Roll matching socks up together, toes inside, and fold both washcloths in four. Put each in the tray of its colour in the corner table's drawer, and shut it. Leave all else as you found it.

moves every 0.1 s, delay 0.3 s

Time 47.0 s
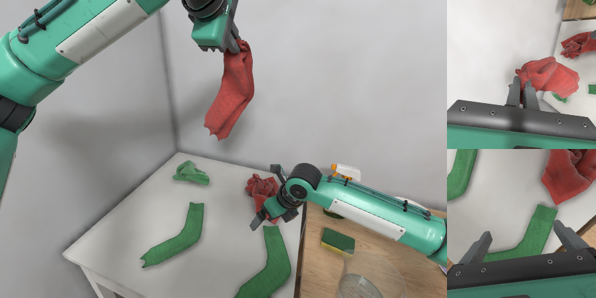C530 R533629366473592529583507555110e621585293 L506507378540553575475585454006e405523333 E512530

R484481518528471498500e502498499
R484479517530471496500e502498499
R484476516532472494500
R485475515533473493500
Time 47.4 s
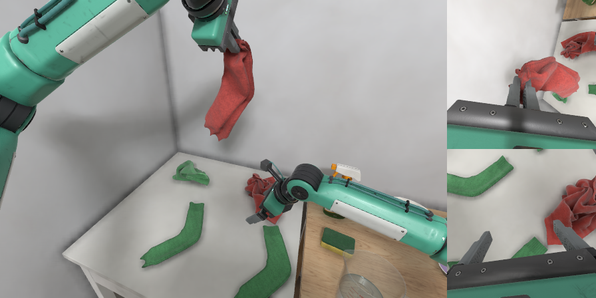C530 R526623375458579544553481583110e622584292 L506507378540553575475585454006e405523332 E512530

R486473513534474492500
R488472511536476491500
R488471509538478490500
R489470506538480490500e501500499
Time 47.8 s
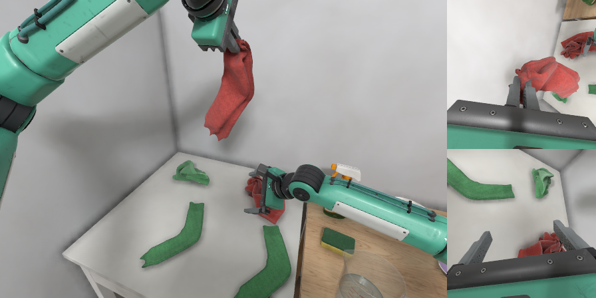C530 R519613382444560557514439578110e623583292 L506507378540553575475585454006e405523332 E512530

R490469504538482490500e501500499
R492470502539484489500e502498499
R493470499539486489500e501498500
R493470497539489490500e501497500
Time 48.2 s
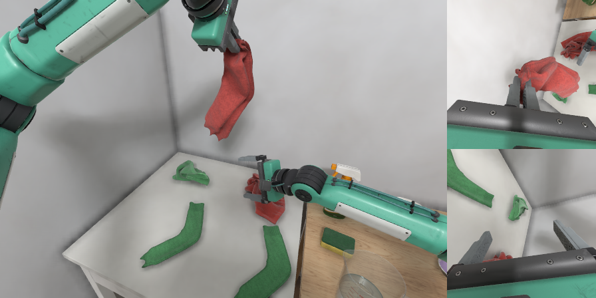C530 R515601386432536563483408534110e624582291 L506507378540553575475585454006e405523332 E512530

R494471495538491490500e501497500
R496472493537493490500
R498473493535494492500e501497500
R498475491533496493500e500495501
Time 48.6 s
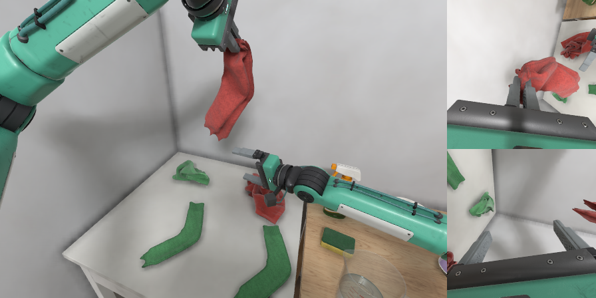C530 R512588386424511563466409475110e625582290 L506506378540553575475585454006e405523332 E512530

R499477490532497493500e501496500
R499479490530499494500e500496501
R500481490528499495500e500496501
R500483490525500495500e500496501
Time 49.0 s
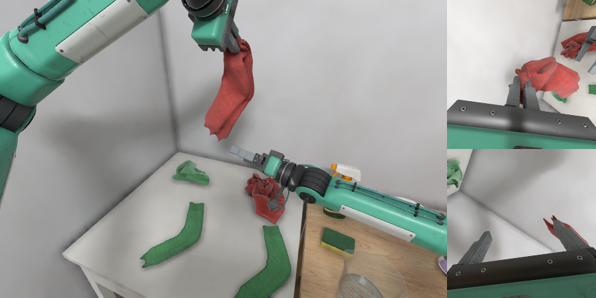C530 R511578383419491558459438433110e625581290 L506507378540553575475585454006e405523332 E512530

R501485491522501496500e500497501
R501486491519501497500e500497501
R501489492517501498500e499499501
R501491493514501499500e499498501
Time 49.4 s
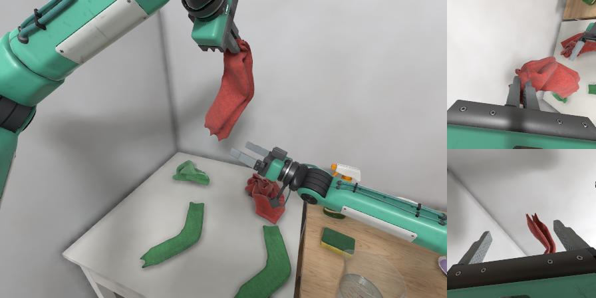C530 R511570380417476551455473415110e626580289 L506507378540553575475585454006e405523332 E512530

R500493494511501499500e499499501
R500494495507501499500e500497501
R500497496504500499500e499500501
R500498498502500500500e499499501
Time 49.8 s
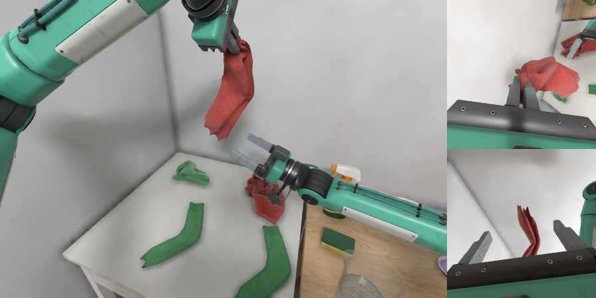C530 R511566377417467546453495412110e626580289 L506507378540553575475585454006e405523332 E512530

Re498499502
hold
hold
hold
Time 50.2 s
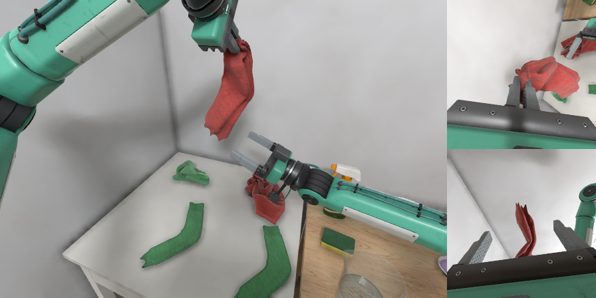C530 R511565376417466544453500412110e626580289 L506507378540553575475585454006e405523332 E512530

hold
R500499498
R500498497
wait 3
R497498500500500500460
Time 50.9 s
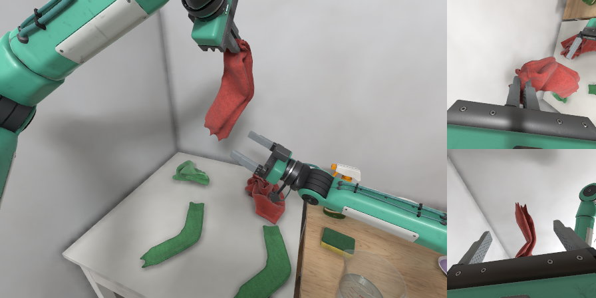C530 R511565376417466544453500412110e627580289 L506507378540553575475585454006e405523332 E512530

R493496501501500501500
R489493502501500502500
R487491504501500502500
R483489505502500503500
R480488506502500503500e478515513
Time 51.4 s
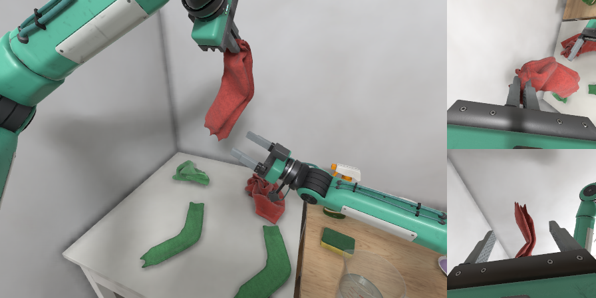C530 R510564376417465544453500412085e625580290 L506507378540553575475585454006e405523333 E512530

R479488507502500503500e476519512
R479488507501500503500e476516512
R479488507e477507513
R480488508
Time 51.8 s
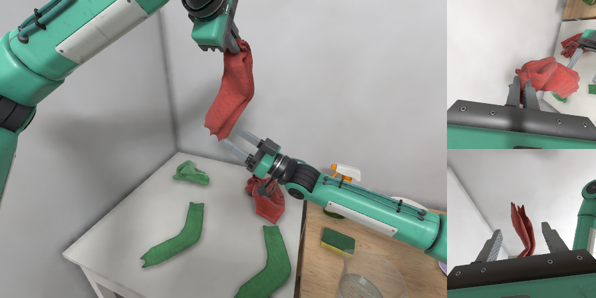C530 R503560379419461543453500412070e619584294 L506507378540553575475585454006e405523332 E512530

R483488508
R486491506
R489493504
R493495502
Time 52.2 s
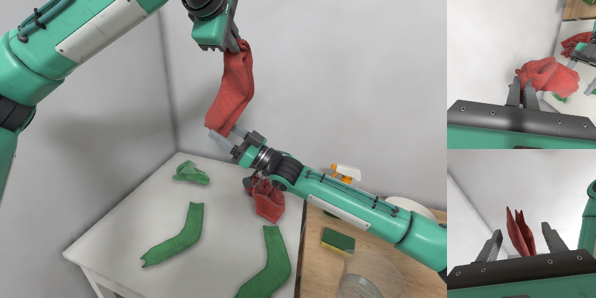C530 R494556383420458543453500412070e610588300 L506506378540553575475585454006e405523332 E512530

R497497500
hold
hold
R500499499501500501500
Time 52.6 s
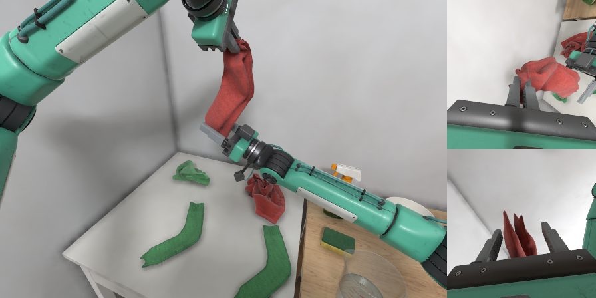C530 R489553385420458543453500412070e605587303 L506507378540553575475585454006e405523332 E512530

R500499499501500500495
R500499498500500500500
R501499498500500500495
hold
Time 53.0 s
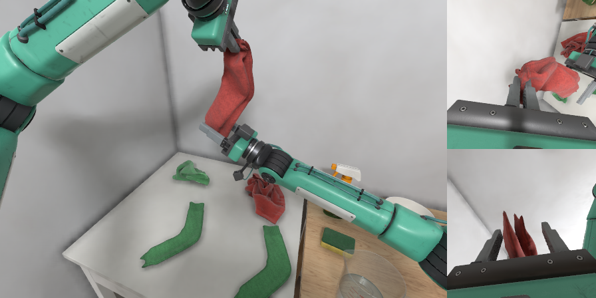C530 R489553386420458542453500412070e604587303 L506507378540553575475585454006e405523332 E512530

R500499499500500500495
hold
R500499498500500500495
hold
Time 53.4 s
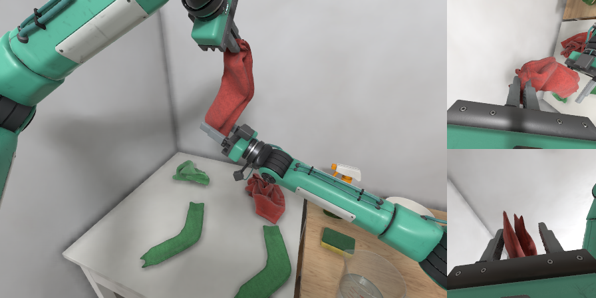C530 R489553386420458542453500412055e605587303 L506507378540553575475585454006e405523332 E512530

R501499498500500500495
hold
R500499499500500500495
hold
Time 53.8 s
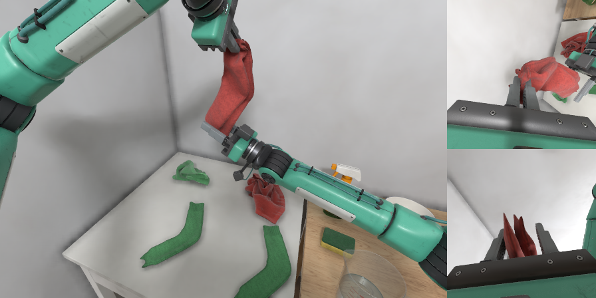C530 R489553385420458542453500412045e605587303 L506507378540553575475585454006e405523332 E512530

R500499499500500500495
hold
R501498498500500500495
hold
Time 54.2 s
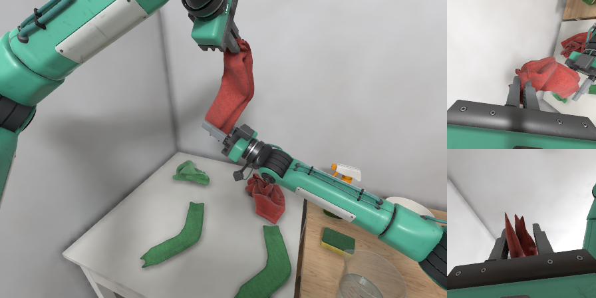C530 R489553386420458543453500412035e605587303 L506507378540553575475585454006e405523332 E512530

R500499498501500500495
hold
R500499499500500500495
hold
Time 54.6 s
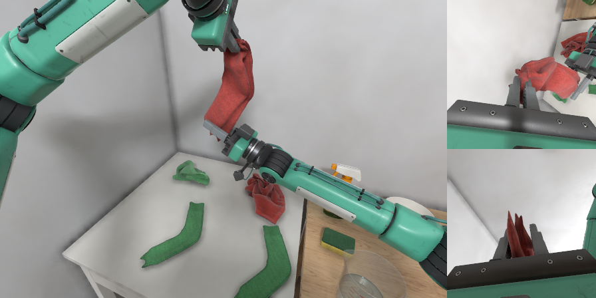C530 R489552386420458543453500412025e605587303 L506507378540553575475585454006e405523332 E512530

R501499498500500500495
hold
R500499499500500500495
R500499499
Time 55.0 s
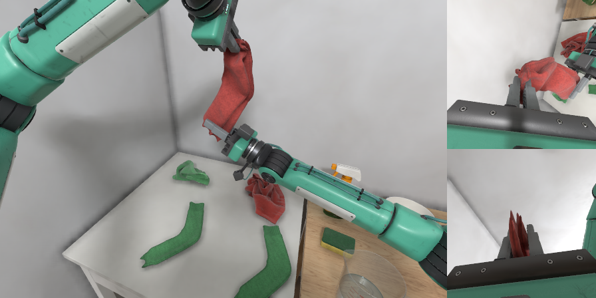C530 R489552386420458542453500412015e605587303 L506507378540553575475585454006e405523332 E512530

R500499498500500500497
hold
R501499499500500500497
hold
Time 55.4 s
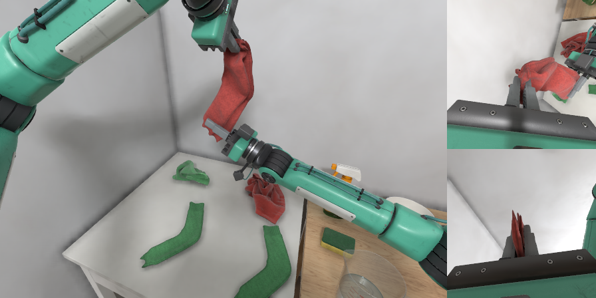C530 R489553386420458542453500412005e605587303 L506507378540553575475585454006e405523332 E512530

hold
R500499498500500500505
hold
hold
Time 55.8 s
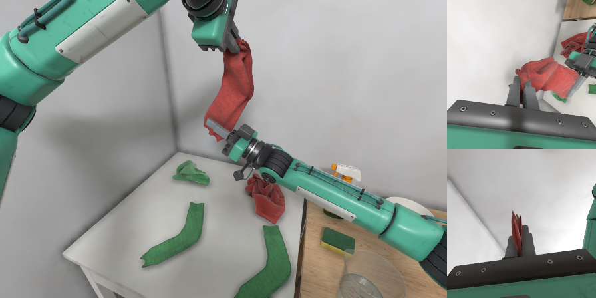C530 R489553386420458542453500412004e605587303 L506507378540553575475585454006e405523332 E512530

hold
hold
hold
hold
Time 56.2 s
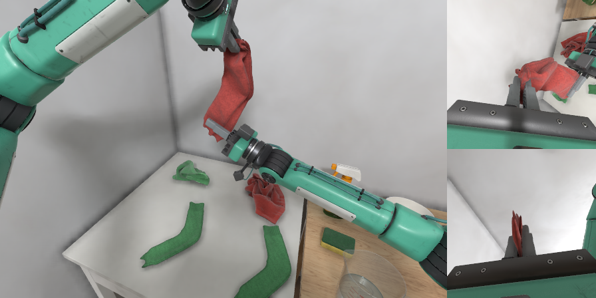C530 R489553386420458542453500412004e605587303 L506507378540553575475585454006e405523332 E512530

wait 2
R502499500500501500500 L499501495
R503499501 L498504492
R505500503500501500500 L497508490500501500500
R506500505500502500500 L496511487499502500500
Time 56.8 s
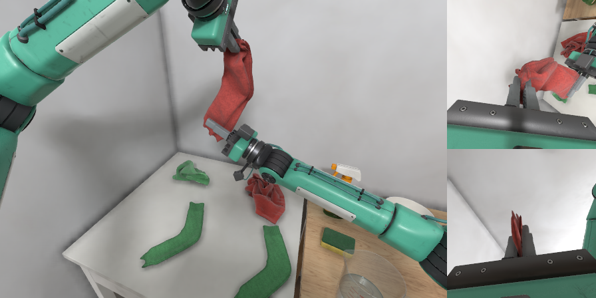C530 R489553386420458542453500412004e605587303 L506507378540553575475585454006e405523332 E512530

R508501507500502499500 L494514484499502501500
R509501508499502499500 L492516481499502501500
R510501508498502500500 L492518481499502501500
R510502508497501501500 L493520482498502501500
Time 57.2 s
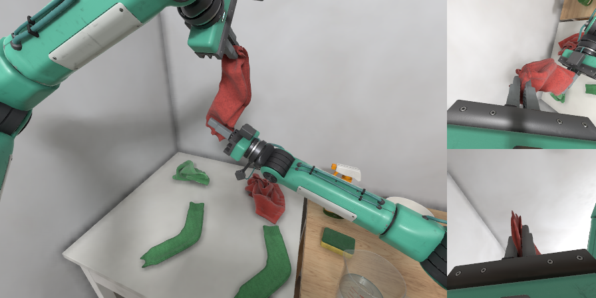C530 R491553387420459544452500413004e605587303 L505510374541553574474585453006e402525332 E512530

R510502508495500502500e504491500 L494521485498502501500
R510502507492499503500 L495523488499502500500
R510502507490499504500 L495525491499502500500e487512497
R509503506489498505500 L495525493499501501500
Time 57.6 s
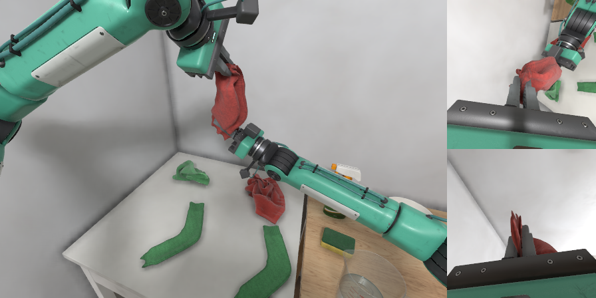C530 R495554391421460547450498414004e606586302 L502518367542555572472583453006e397529331 E512530

R509502505488497506500 L496526494499501501500
R509502505487497506500 L497526495499502501500
R508501505486497507500 L497525497499502501500
R507501504487496507500 L497525499499501501500
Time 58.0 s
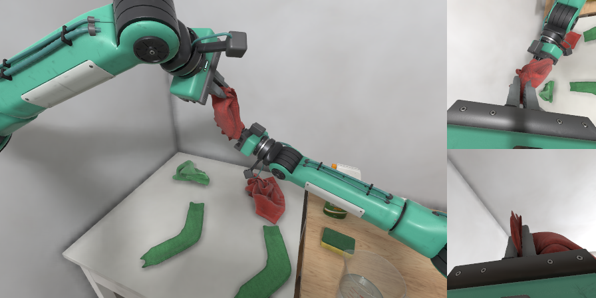C530 R499556395423462551452483414004e608583302 L499529364543557570470582452006e391534330 E512530

R506501503487496507500 L498524500499501501500
R505501502487496507500 L499522501499501501500
R504500501487496508500e502490501 L500521503
R503499500487495508500e502489501 L500519504499501500500
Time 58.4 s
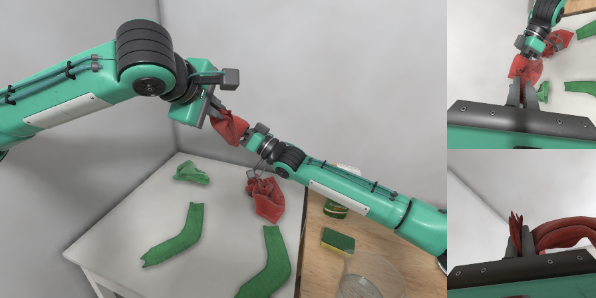C530 R502557397424464554459462417004e610581301 L498540363544558568468581451006e387540330 E512530

R503499500487495508500 L500519504
R502501500487496508500 L500518504499501501500
R502500499487496508500 L501519505499501501500
R502500499487496508500e501491501 L501518505
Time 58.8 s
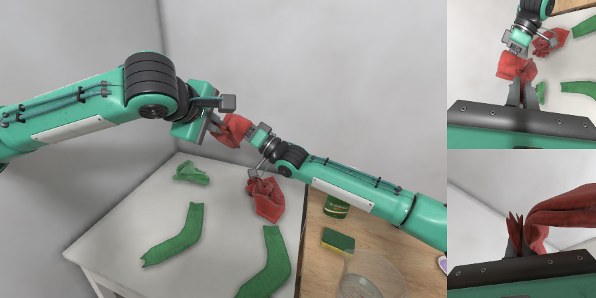C530 R504557399424466555470442424004e611578301 L497549364544560567467580450006e385545330 E512530

R502499499489496507500 L501516504500501500500
R502499499491497506500 L500512503500501501500
R502500499493498505500 L500509502500501501500
R501499499495498503500 L501506501
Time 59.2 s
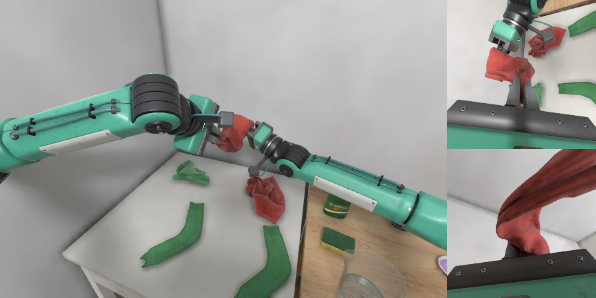C530 R505558399424468557483426435004e612576301 L497558367545561565466579449006e384550330 E512530

L501503500
hold
hold
R501499498500500501500
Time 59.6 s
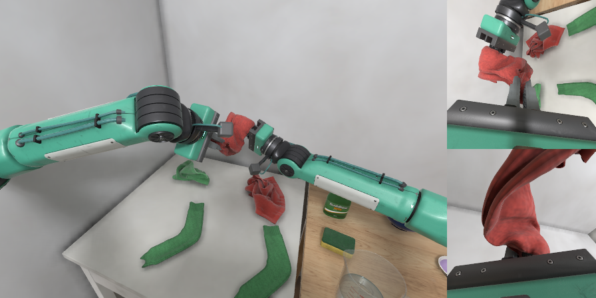C530 R505558399424469558491418443004e613574301 L497562369545561565465579450006e384552330 E512530

hold
hold
hold
hold
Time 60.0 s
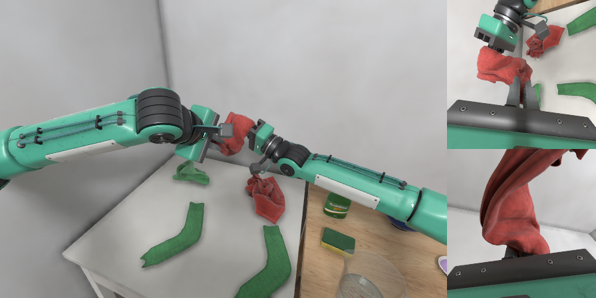C530 R505558399424468557491418444004e613574301 L497563369545561565465579450006e384553330 E512530

hold
R500499499497499502500
R500499499494498505500
R500499498490496507500 L501499498
R501499498487494509500 L502499498
R501498498486494511500 L502499498
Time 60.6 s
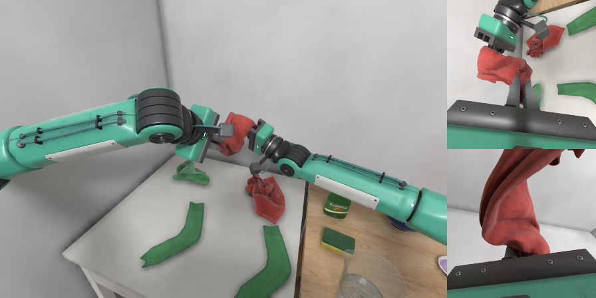C530 R505558400425468558494416446004e613574301 L497563369545561565465579450006e384553330 E512530

R501499499486494511500 L502499498
R500499498486494511500e498492502 L502499498
R500499498486494511500 L502499498
R500498498486494511500 L502499498500501500500
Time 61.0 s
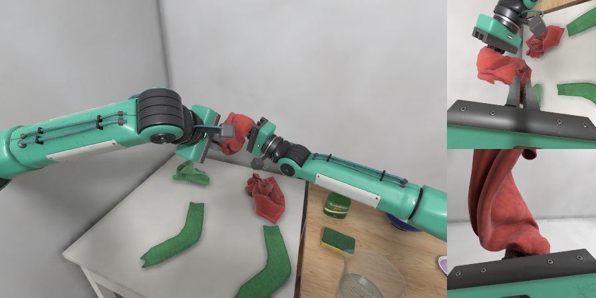C530 R506558399425468557510408462004e613572301 L498563368545561565465579450006e384553330 E512530

R500499499486494510500
R500499499486494510500 L501499498
R500499498486494511500 L502499498
R501499498487494511500e498493502 L502499498500500500500
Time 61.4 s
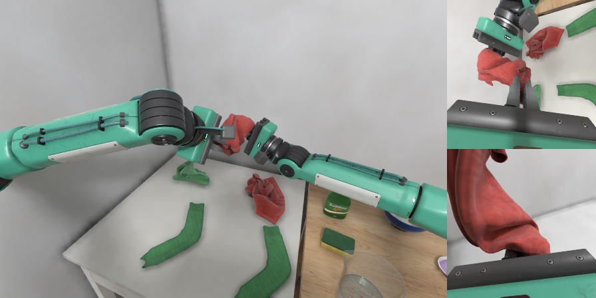C530 R506558399425468557528405483004e613570302 L498563368545561565464579450006e385553330 E512530

R501499498487494510500 L502499498
R500498498486494510500 L502499498e503498501
R500498498486494511500 Le503498501
R500499498486494511500 L502499498
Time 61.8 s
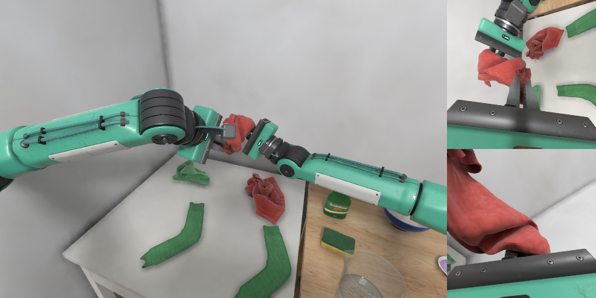C530 R506558400425467557543410505004e613568302 L499563368545562564465579450006e385552330 E512530

R500499499486494511500 L502499498
R500498499486494511500 L502499498
R501498498487494510500 L502499498
R501499498487494510500
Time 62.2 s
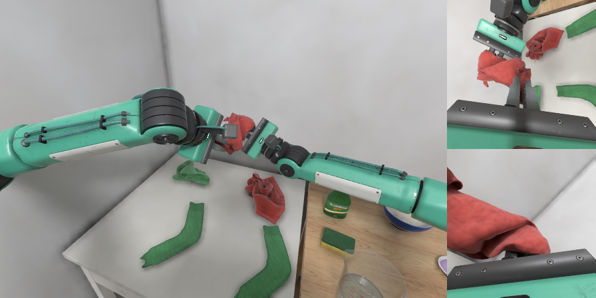C530 R505558399425467557555421527004e613566302 L499563368545561564465579450006e385552331 E512530

R501499498486494511500e497495502 L502499498
R500499499486494511500 L502499498
R500499498486494510500 L502499498
R500500498486494510500 L502500498
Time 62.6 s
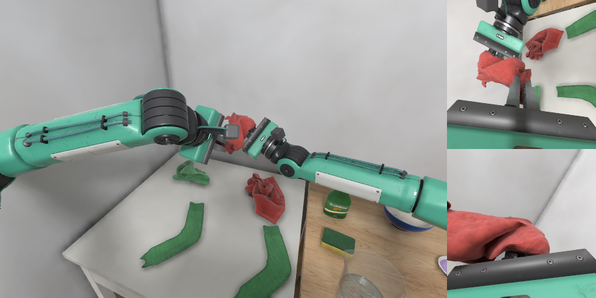C530 R506558399425466557563438547004e612565302 L500563368545561565465579450006e386552331 E512530

R500498499487494511500
R500498499487493511500 L502499498
R500499498487494510500
R501498498489495508500 L501499498
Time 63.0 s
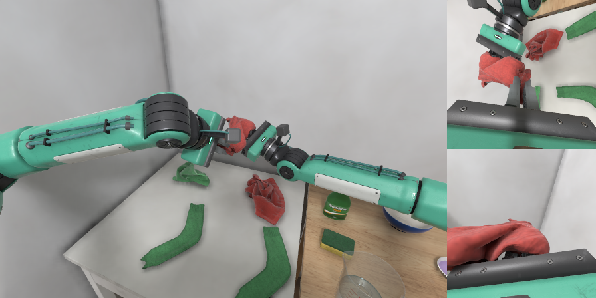C530 R506560399425466557566460563004e612565302 L501565367545561564465579450006e386553331 E512530

R501499498492496506500e499495501 L501499498
R501498499496498504500
R500499499
hold
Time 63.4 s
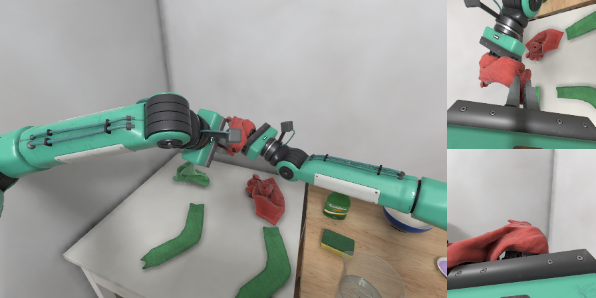C530 R506559399425466557565481574004e612565302 L501564367545561564465579450006e387553332 E512530

hold
R500499498499500500500
R500499498497499502500 L501499499
R500499498494497504500
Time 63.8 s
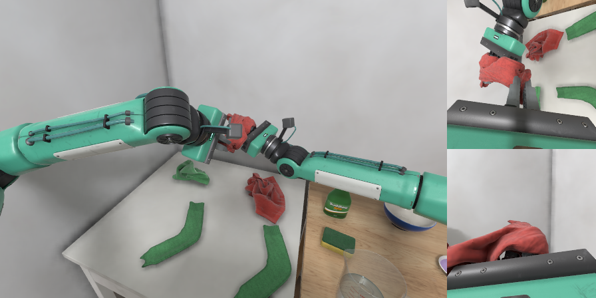C530 R506557399425465557564484575004e612562302 L501562367545561565465579450006e387552332 E512530

R500499498490495507500 L501499500
R500499497487494509500
R500499497486493510500e498494501 L501499501
R500499497486493511500
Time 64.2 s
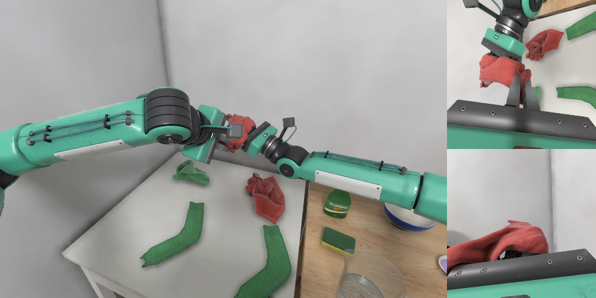C530 R505557399425466557563491577004e612562302 L501562367545561564465579450006e387552332 E512530

R499499497485494511500 L501498501
R499499497485494510500
R500498498486494510500 L501498501
R501499497486493511500e498496501 L501499500
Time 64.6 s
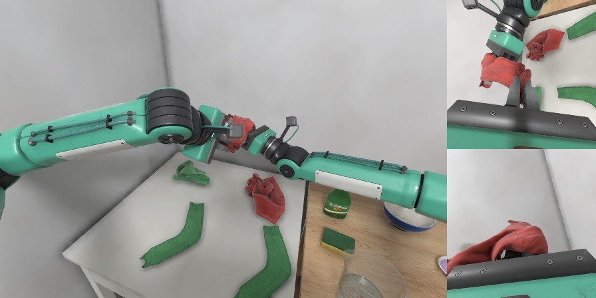C530 R505558399425466557554517582004e612561302 L502563368546561564465579450006e387552332 E512530

R500499497486493511500 L501499500
R500499497486494510500 L501499500
R500499497486494510500 L501499500
R500499497486494511500 L501499500
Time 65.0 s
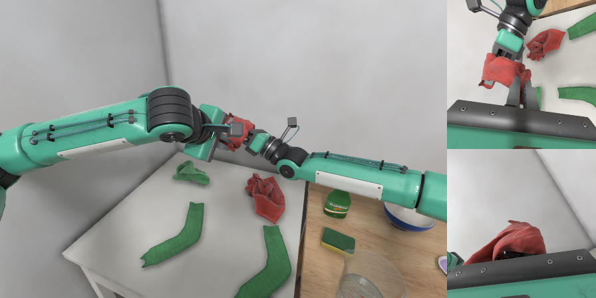C530 R505558398425466557542542581004e612561302 L502563369545561564465579450006e388552332 E512530

R500498497486493511500e498496501 L501499501
R500498498486493511500 L501499501
R500498498486494510500
R500500497485494510500 L501499500
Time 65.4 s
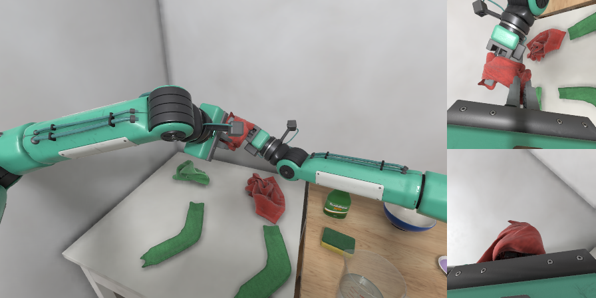C530 R505558397425466557526563573004e612561302 L502562370545561565465579450006e388552332 E512530

R501499497485494511500 L501499501499500500500
R500499497486493511500e498497501
R500499498486493510500 L501499500
R500498498486494510500 L501499500
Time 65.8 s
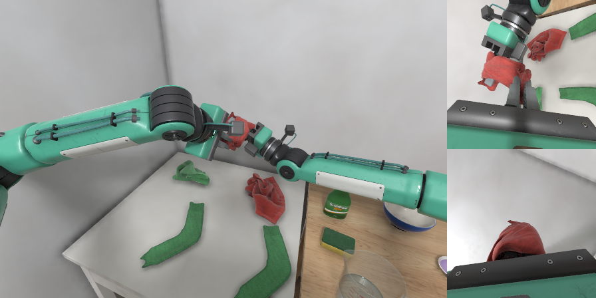C530 R505558397425466557509580559004e613560302 L502563371546561564465579450006e388552332 E512530

R500499497486494511500 L501499500
R500499497486494511500 L501499500
R501499497486493510500e497497502 L500499500
R501499497485493510500 L500499500e501498500
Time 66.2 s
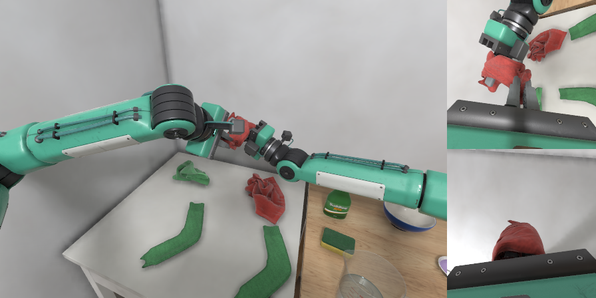C530 R504558396425466557490591541004e613559302 L503563371546562564465579449006e389552333 E512530

R500498498485494511500 L500498501e500497500
R500498498486494511500 L501497501
R500500497486493510500
R500499498486494510500 L501500500
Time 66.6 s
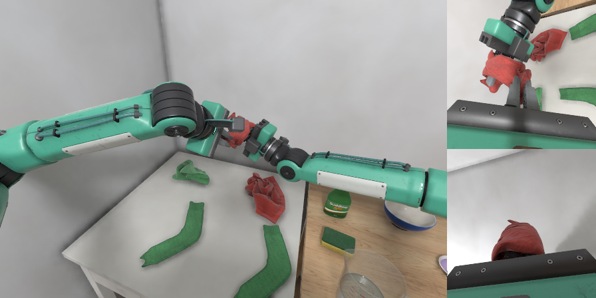C530 R504558396425466557473594520004e613558302 L503562372546562564465579449006e389552332 E512530

R500499498489495509500 L500499500
R500499497492496507500 L500499500
L500499499
hold
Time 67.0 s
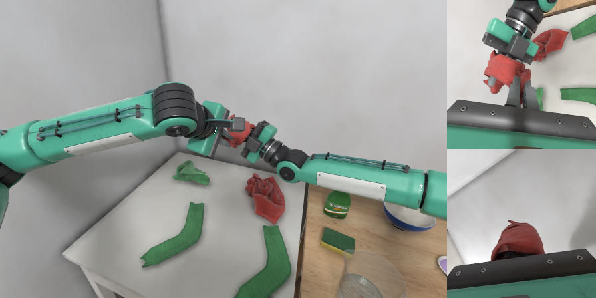C530 R504559395425466557458591498004e613559302 L503562373546562564465579449007e389551333 E512530

R501498499499500500500
hold
hold
hold
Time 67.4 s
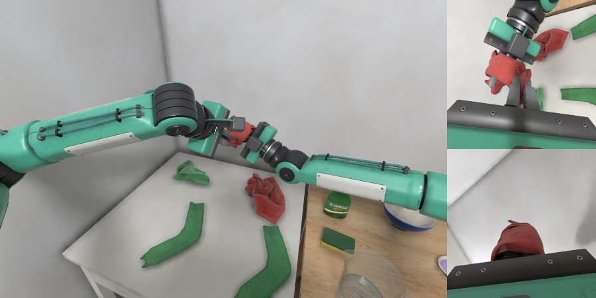C530 R504559395425466557454588492004e613560302 L503562373546562564465579449007e389551333 E512530

R501499499498499501500 L499499500501500500500
R501499499496499503500 L499500501
R501499499494498504500 L498500502501501499500
R500499499492498504500 L497500503502501499500
R501499499492498505500e498495501 L497500504
